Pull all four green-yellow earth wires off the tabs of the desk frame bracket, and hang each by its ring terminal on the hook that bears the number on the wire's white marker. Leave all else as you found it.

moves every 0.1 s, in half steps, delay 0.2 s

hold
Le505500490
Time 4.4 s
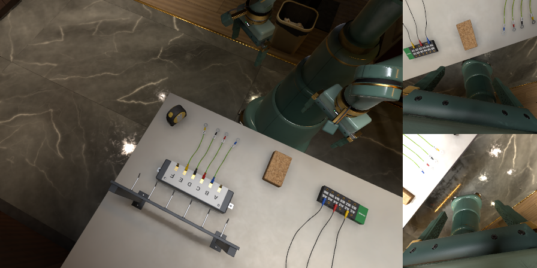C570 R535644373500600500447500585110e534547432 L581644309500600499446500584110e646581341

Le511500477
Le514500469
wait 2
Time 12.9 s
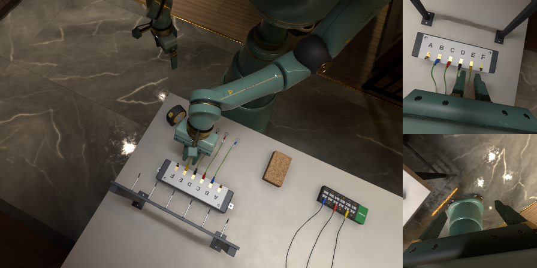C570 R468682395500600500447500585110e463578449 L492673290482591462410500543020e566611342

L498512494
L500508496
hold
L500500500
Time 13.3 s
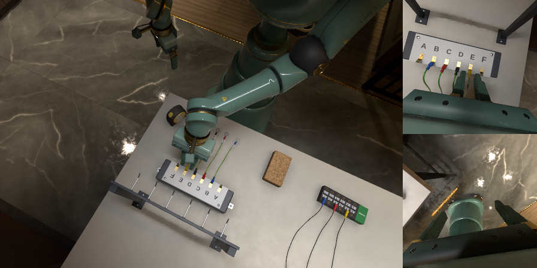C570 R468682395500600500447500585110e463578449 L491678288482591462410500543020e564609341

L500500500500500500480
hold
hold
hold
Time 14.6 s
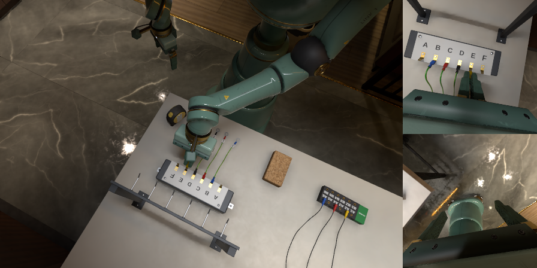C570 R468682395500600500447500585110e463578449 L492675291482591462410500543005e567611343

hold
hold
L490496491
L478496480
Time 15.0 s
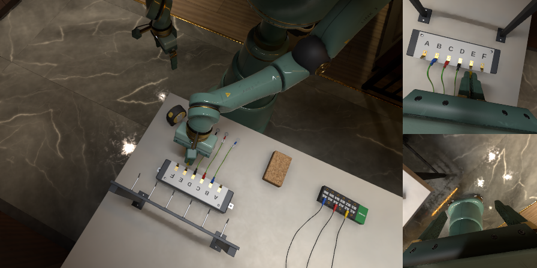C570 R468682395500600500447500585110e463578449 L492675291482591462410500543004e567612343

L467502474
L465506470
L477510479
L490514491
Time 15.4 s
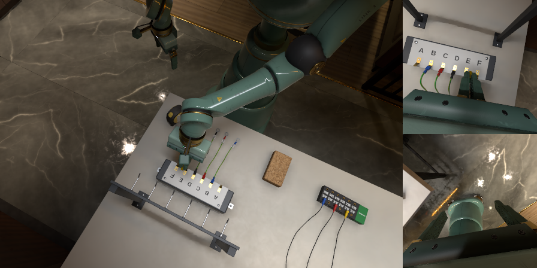C570 R468682395500600500447500585110e463578449 L485676285482591462410501543004e558605338

L499514496
L501508497501500502516
hold
L500500500
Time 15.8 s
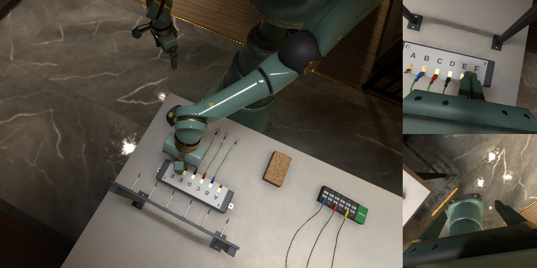C570 R468682395500600500447500585110e463578449 L485678284482591462410500543020e555603336

hold
L501496502
L504486511
L512476526504500499500
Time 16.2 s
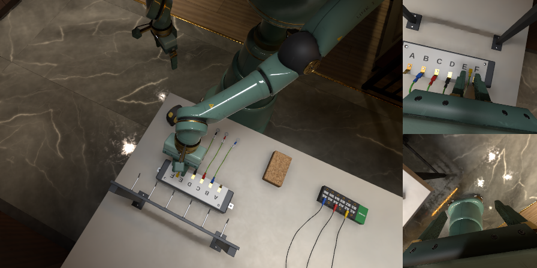C570 R468682395500600500447500585110e463578449 L485678284481591462410499543020e555603336

L526476552515496494500
L539482577526490490500
L547504598534482487500e517526551
L550530607539476485500e509518552
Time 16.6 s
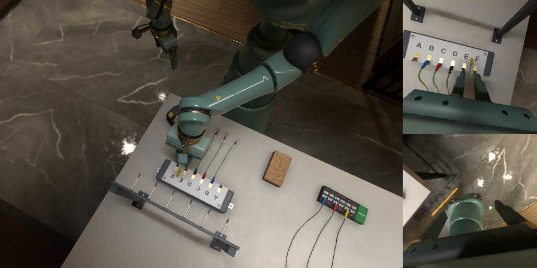C570 R468682395500600500447500585110e463578449 L491674297487596474408498538020e561609344

L545546598538476486500e498508541
L535552577531478486500e492500524
L523548549520486490500
L512538527511494496500
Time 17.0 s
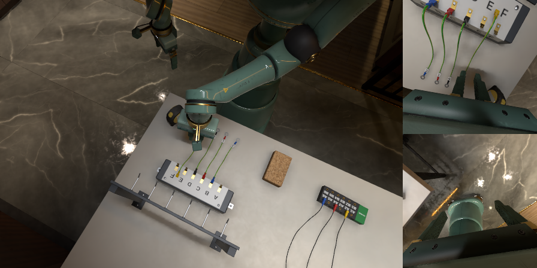C570 R468682395500600500447500585110e463578449 L500684316499600497402499522020e562612352

L507524512
L504514505
L501508502
L501504502
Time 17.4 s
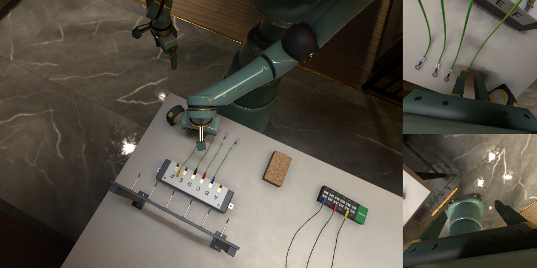C570 R468682395500600500447500585110e463578449 L501689318500600501402500520020e561611352

hold
hold
hold
L502508499500510500500
L504518499499520498500
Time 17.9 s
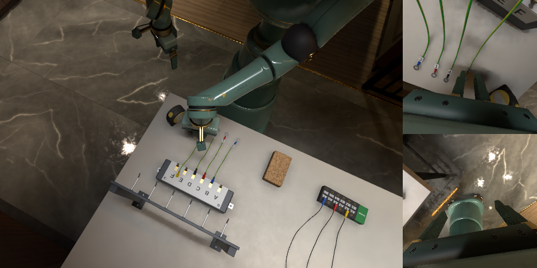C570 R468682395500600500447500585110e463578449 L501689319500600501402500520020e561611352

L504524499497518499500
L504526499498514501500
L503520501
L501512502
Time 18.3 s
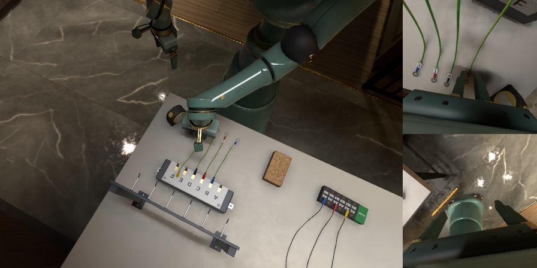C570 R468682395500600500447500585110e463578449 L501694319501600500405501532020e560610349

L500506500
L500502500500500500480
hold
hold
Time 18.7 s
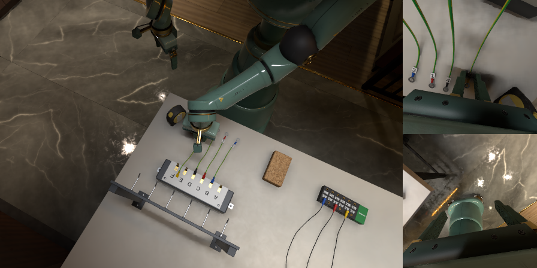C570 R468682395500600500447500585110e463578449 L501696318500600499406500533015e559610349

hold
L500498500500502500500
L500482496496508501500
L499462492491516503500
L500448487483530506500
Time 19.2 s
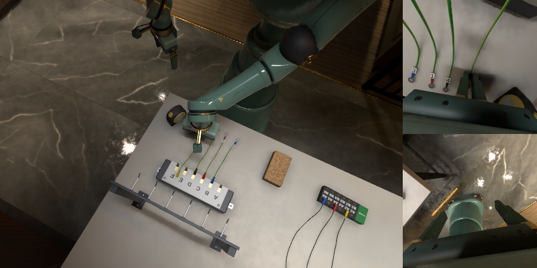C570 R468682395500600500447500585110e463578449 L501695318500600498407500536009e560611349

L497436482476544505500
L497432474469558503500
L495432468462568501500
L494434466456574497500e553510470
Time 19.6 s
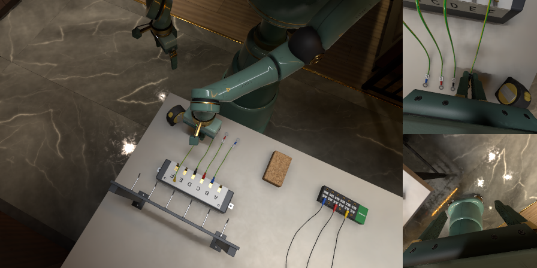C570 R468682395500600500447500585110e463578449 L500681314493598482423506563009e570615353

L493434464454574491500e548502457
L492434462452570486500e541496451
L491434459449568483500
L490434457447566479500
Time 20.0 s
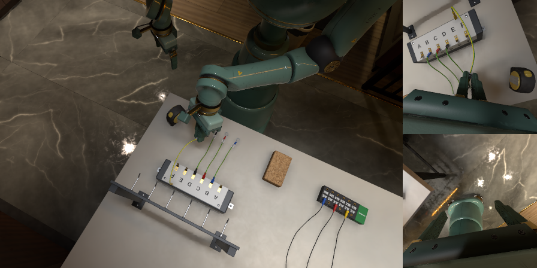C570 R468682395500600500447500585110e463578449 L499669308483590460461531587009e580616345

L490436457448562475500
L492438454443560468500
L491438452441554467500
L491440452442548464500
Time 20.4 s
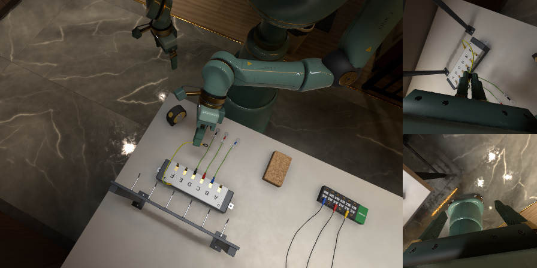C570 R468682395500600500447500585110e463578449 L497653297471570435519571568009e585612332

L490442450440544458500
L489442448437540457500
L489446448436536455500e491460448
L488452445439530450500
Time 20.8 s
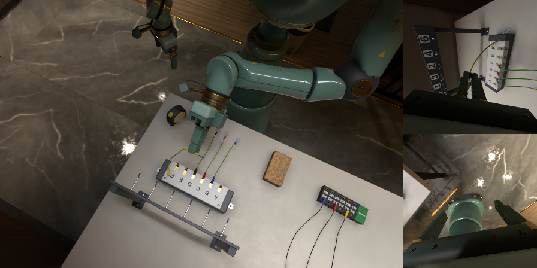C570 R468682395500600500447500585110e463578449 L495640286463545419559579517009e586605320

L487460441445526450500
L488478445455520455500
L489496448466514459500
L492514460479510472500
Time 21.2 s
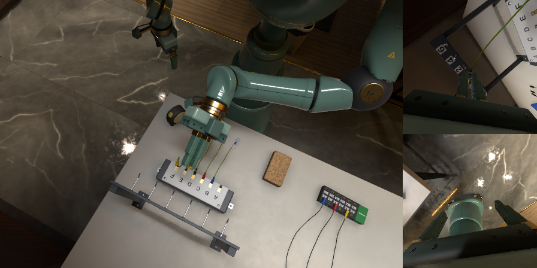C570 R468682395500600500447500585110e463578449 L492632275459525412581554478009e582597311

L495524476491506486500
L497520486498502494500
L498512494501500497500
L499508498
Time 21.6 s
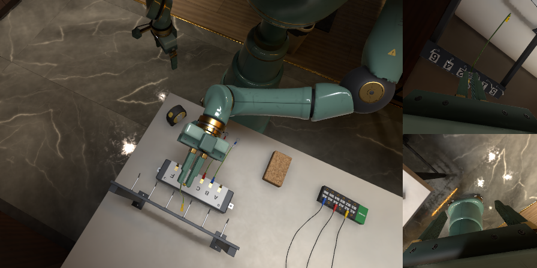C570 R468682395500600500447500585110e463578449 L490635267458520411588534466009e579595310

L500504500500500500500
hold
hold
hold
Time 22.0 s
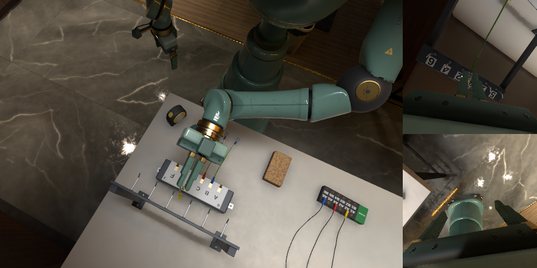C570 R468682395500600500447500585110e463578449 L490637267458521412588534466009e579595310

hold
hold
hold
hold
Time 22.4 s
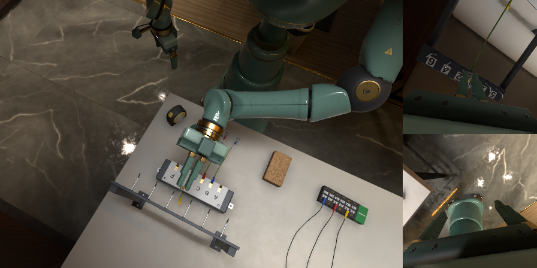C570 R468682395500600500447500585110e463578449 L490637267458521412588534466009e579595310

hold
hold
hold
hold
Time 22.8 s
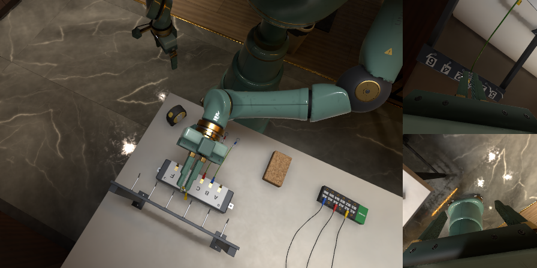C570 R468682395500600500447500585110e463578449 L490637267458521412588534466009e579595310

hold
hold
hold
hold
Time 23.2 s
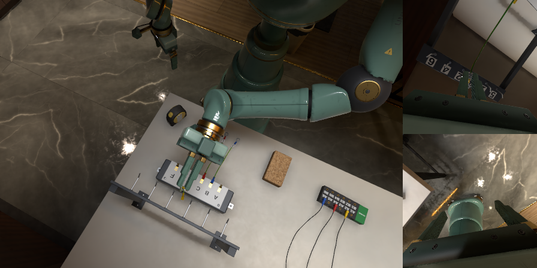C570 R468682395500600500447500585110e463578449 L490637267458521412588534466009e579595310

hold
hold
hold
hold
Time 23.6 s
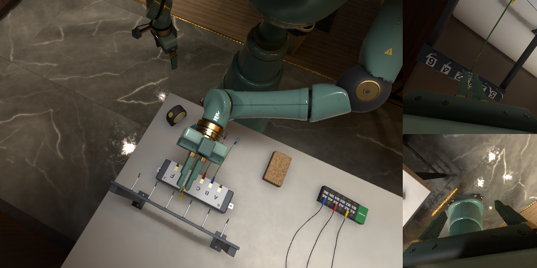C570 R468682395500600500447500585110e463578449 L490637267458521412588534466009e579595310

hold
L488502502
L477506506
L474508505499500498500
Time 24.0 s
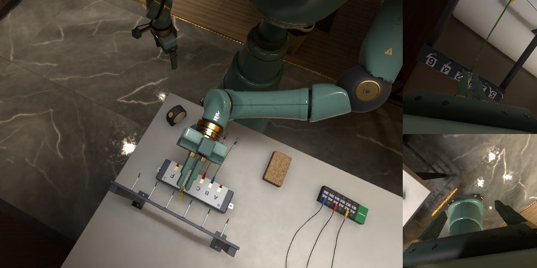C570 R468682395500600500447500585110e463578449 L490637267458521412588534466009e577595311

L478508499
L487508494
L494510489
L494510489
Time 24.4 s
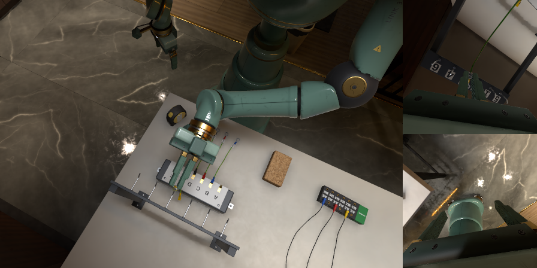C570 R468682395500600500447500585110e463578449 L484639267458521411588533466009e572596313

L494508489
L494506485
L494506483498500501500
L490504480496500501500
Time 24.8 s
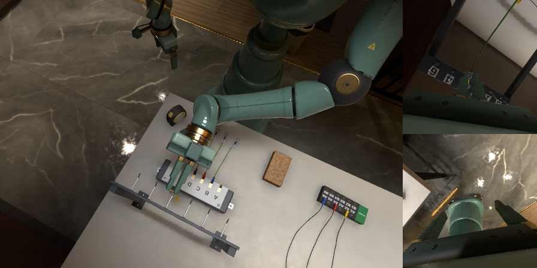C570 R468682395500600500447500585110e463578449 L483641264458521411588533466009e569595314

L490500478497500503500
L492498484
L495498493498500501500
L499498496
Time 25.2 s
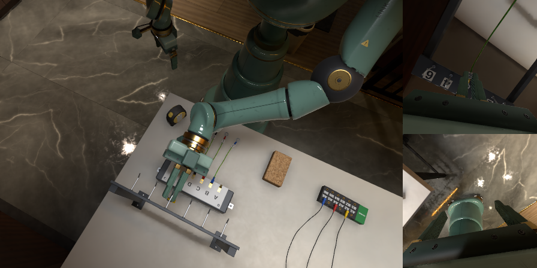C570 R468682395500600500447500585110e463578449 L481642259458518411588534466009e566595316

hold
hold
hold
hold
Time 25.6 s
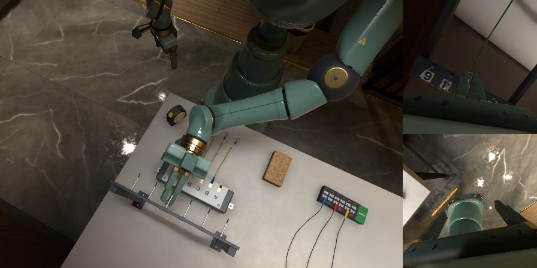C570 R468682395500600500447500585110e463578449 L480642259458517411588533465009e565595316

hold
L501498502500500500511
hold
L502500499
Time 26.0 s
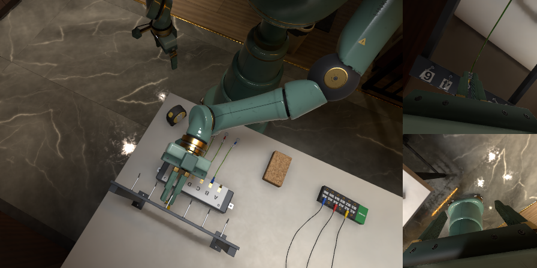C570 R468682395500600500447500585110e463578449 L480642259458517411588533465009e565595316

L502500499
L502498506
L509496518
L517498530506498504500
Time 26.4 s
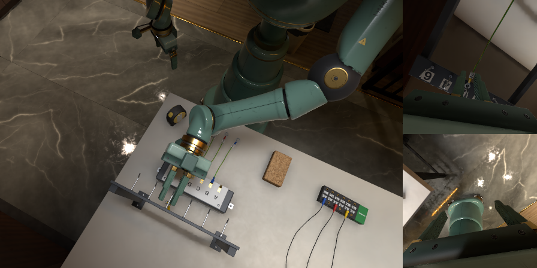C570 R468682395500600500447500585110e463578449 L481642259458517411588533465020e565595316

L522500541523494515500e536504487
L524502542538490527500
L523506540546484538500
L520508537550476548500
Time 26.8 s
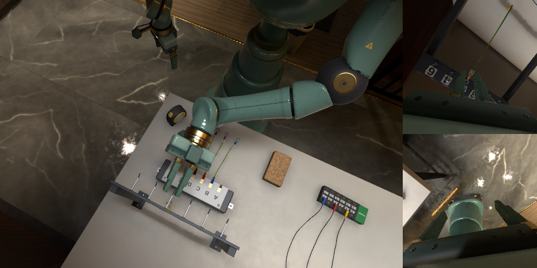C570 R468682395500600500447500585110e463578449 L485642267459527413584548475020e573596313

L519510534551470551500
L521514533551468551500
L521516533551464551500
L520518531550460550500e517522523
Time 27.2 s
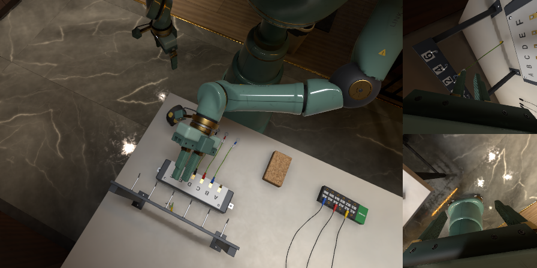C570 R468682395500600500447500585110e463578449 L489644275463546419560578516020e580601316

L519522529550456548500
L519524527549454546500
L519526527548452542500
L518528525547448540500
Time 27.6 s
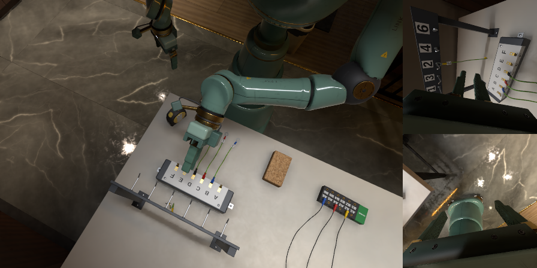C570 R468682395500600500447500585110e463578449 L493648281467560428523580556020e584607323

L517530522546446538500
L516534520546442536500
L515536518542440533500e485518540
L512536515541440530500
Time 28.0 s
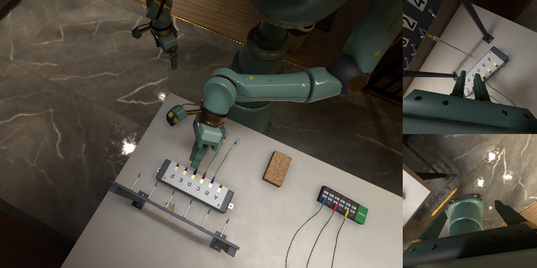C570 R468682395500600500447500585110e463578449 L497655286472575440472553580020e583612333

L510534511538438527500
L507534508534442522500
L503532503528452517500
L502530499520462514500
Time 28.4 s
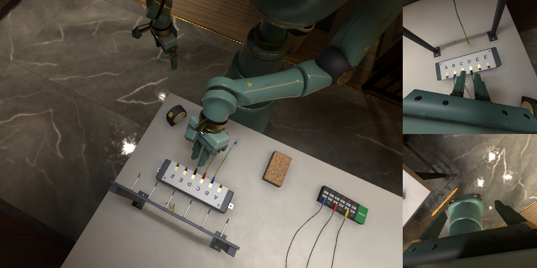C570 R468682395500600500447500585110e463578449 L499663289479586454428518567020e578614341

L501526497514472510500
L499520496508482505500
L499514498503490503500
L501506497501494502500
